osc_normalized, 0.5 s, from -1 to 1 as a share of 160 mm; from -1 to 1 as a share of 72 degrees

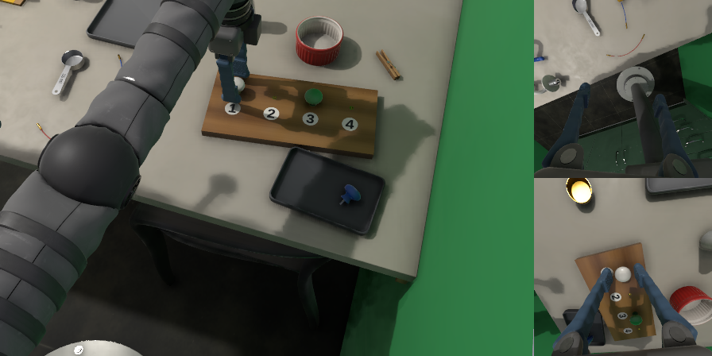R 722 -116 45, 0 0 -100, 96 30 0, 43. L 414 110 198, 0 0 -100, -33 -94 0, 124. Camera 275 -446 710, 41 24 -88, 51 -86 0

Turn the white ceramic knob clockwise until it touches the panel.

[0.000, 0.002, -0.001, -0.002, 0.000, 0.823, 0.30, 0.000, 0.000, 0.000, 0.000, 0.000, 0.000, -1.00]
